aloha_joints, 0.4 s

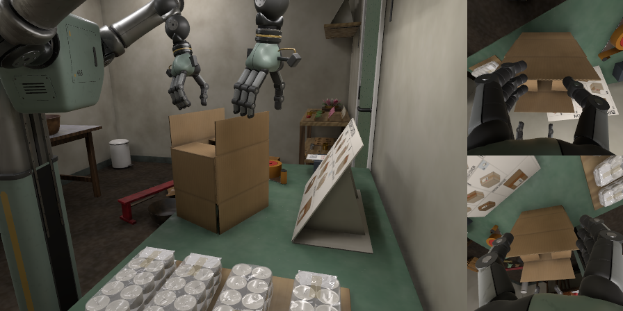R joints 122 17 -137 63 -72 51 -93, 648 -228 346, -9 10 -99, -74 -68 -1, 110, tips 0 -65 145, 23 63 147, 0 63 147, -23 63 146. L joints 125 22 -105 120 -63 15 55, 456 1 342, 17 -19 -97, 73 69 0, 60, tips 0 40 145, 23 -37 146, 0 -38 146, -23 -37 146. Torso joints 783. Base. Camera 565 -985 427, 1 97 -26, 100 -2 -3
[2.175, 0.379, -1.835, 2.098, -1.093, 0.256, 0.961, 0.47, 0.000, 0.040, 0.145, 0.023, -0.037, 0.146, 0.000, -0.038, 0.146, -0.023, -0.037, 0.146, 2.131, 0.296, -2.398, 1.092, -1.249, 0.895, -1.621, 0.87, 0.000, -0.065, 0.145, 0.023, 0.063, 0.147, 0.000, 0.063, 0.147, -0.023, 0.063, 0.146, 0.783, 0.000, 0.000, 0.000]

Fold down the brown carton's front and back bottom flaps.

[2.170, 0.373, -1.840, 2.082, -1.091, 0.258, 0.952, 0.47, 0.000, 0.040, 0.145, 0.023, -0.037, 0.146, 0.000, -0.038, 0.146, -0.023, -0.037, 0.146, 2.120, 0.284, -2.412, 1.068, -1.246, 0.909, -1.632, 0.87, 0.000, -0.064, 0.144, 0.023, 0.063, 0.147, 0.000, 0.063, 0.147, -0.023, 0.063, 0.147, 0.783, -0.012, 0.003, 0.065]
